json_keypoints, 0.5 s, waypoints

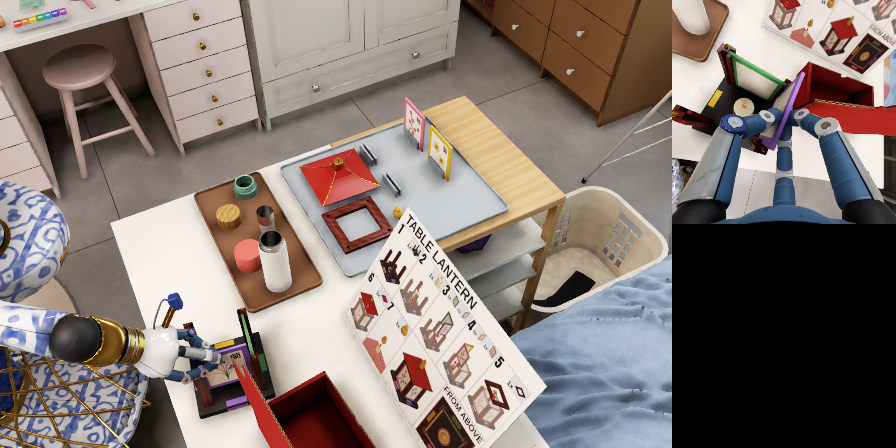R 641 -256 173, 66 27 -70, 36 -93 -2, 1, tips 0 -11 146, 5 4 146, -6 4 145. Base. Camera 936 -820 1195, -7 65 -75, 100 6 -4
{"arm": {"points": [561.9, -288.2, 256.7, 637.5, -246.1, 172.9, 644.9, -265.2, 172.5], "thumb": [0.0, -11.1, 146.2], "index": [5.0, 4.1, 145.7], "middle": [-5.7, 4.3, 145.0]}, "base": [0.0, 0.0, 0.000]}

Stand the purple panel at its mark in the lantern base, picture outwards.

{"arm": {"points": [561.7, -288.5, 206.7, 636.7, -245.1, 122.9, 645.2, -267.4, 122.4], "thumb": [0.0, 2.8, 138.2], "index": [-10.4, -5.9, 134.2], "middle": [9.5, -5.0, 134.3]}, "base": [0.0, 0.2, 0.000]}
